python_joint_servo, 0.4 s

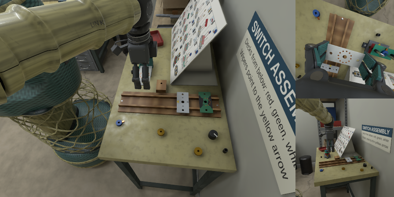R joints 135 45 57 126 -64 -75 71, 567 -148 114, 0 0 -100, 5 100 0, 93. Torso joints 427. Camera 642 -550 521, -11 59 -80, 99 7 -8
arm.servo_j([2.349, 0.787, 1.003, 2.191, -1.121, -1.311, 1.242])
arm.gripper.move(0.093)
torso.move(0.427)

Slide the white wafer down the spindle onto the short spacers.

arm.servo_j([2.349, 0.625, 1.084, 2.146, -1.031, -1.283, 1.338])
arm.gripper.move(0.090)
